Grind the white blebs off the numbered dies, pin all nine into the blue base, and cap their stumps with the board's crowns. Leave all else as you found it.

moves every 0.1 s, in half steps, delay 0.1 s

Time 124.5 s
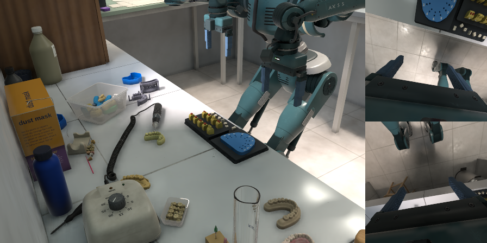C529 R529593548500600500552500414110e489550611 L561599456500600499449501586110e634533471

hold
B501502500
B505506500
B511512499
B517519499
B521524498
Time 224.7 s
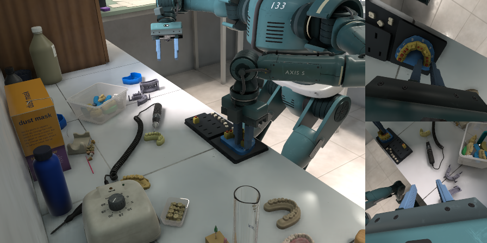C529 R482592530499577436400500501050e494564639 L532619429501600500567500426021e604564409

L500470500
L494458508500492500500
L484458521500478500500
L470470538500460500500
L459486550500444500500
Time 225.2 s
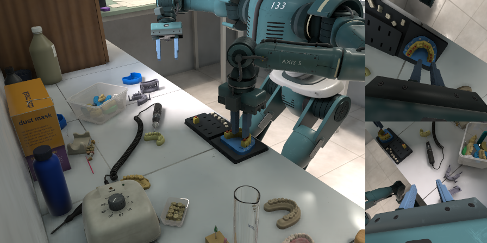C529 R482592530499577436400500501050e494564639 L530611432501600500575500434021e602562409

L455498560500436500503e435496510
L452502563500434500500e432494513
L452500563500434500500e433496520
L452500563500432500500e430498523
L454500561500432500500e433496526
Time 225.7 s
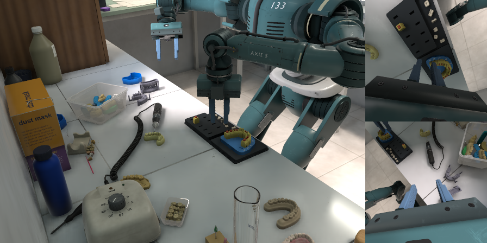C529 R482592530499577436400500501050e494564639 L517610447500600500599500486024e585561412

L454500561500432500500
L454500559499436501500
L457502556499440501503
L467510543500452500500
L481522527501470501500
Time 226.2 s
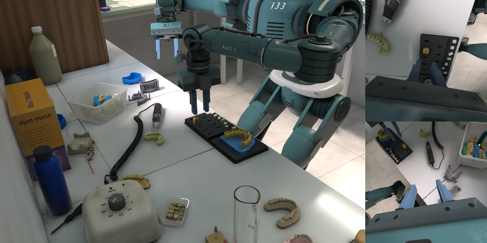C529 R482592530499577436400500501050e494564639 L505611463500600499591500542027e568560420

L491524511501488501500
hold
L500502500500500500500
L500500500
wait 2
L500510500500500500497
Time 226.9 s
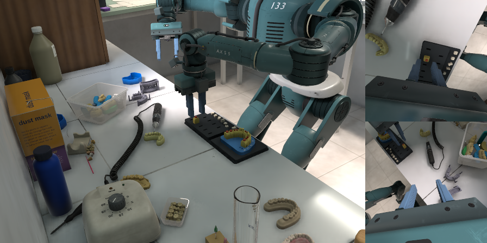C529 R482592530499577436400500501050e494564639 L503614465500600500586500551027e564562422

L500518500
L500522500
L500520500
L500520500
L500518500
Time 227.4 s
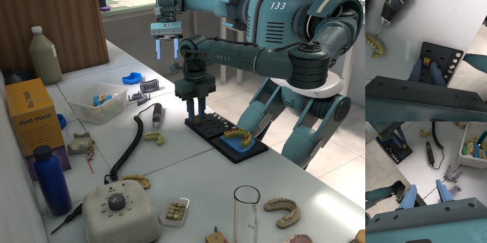C529 R482592530499577436400500501050e494564639 L503619465500600500586500551024e564565422

hold
hold
L500500500
L500500500500498500476
hold
L500500500500500500500
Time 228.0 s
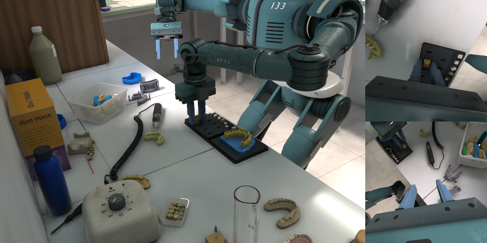C529 R482592530499577436400500501050e494564639 L503621465500600500586500551018e564566422

hold
hold
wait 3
L500490500
L500478500
L500466500
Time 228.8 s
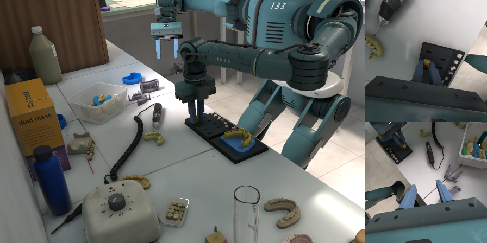C529 R482592530499577436400500501050e494564639 L503619465500600500586500551015e564566422

L503462497500502500500e500472497
L507458490500510500500e510472493
L513460479500522500500
L525474462500540500500
L534490448500556500500
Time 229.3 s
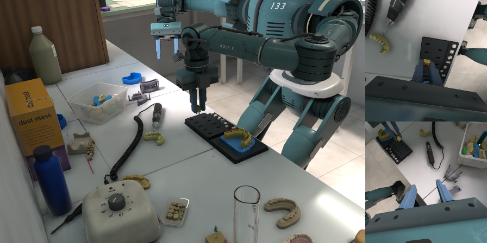C529 R482592530499577436400500501050e494564639 L505609462500600500591500541015e566560421

L538500441500564500500
L539502440500564500500
L539500440500564500500
L538500441499566499500
L538500441499566499500e555496483
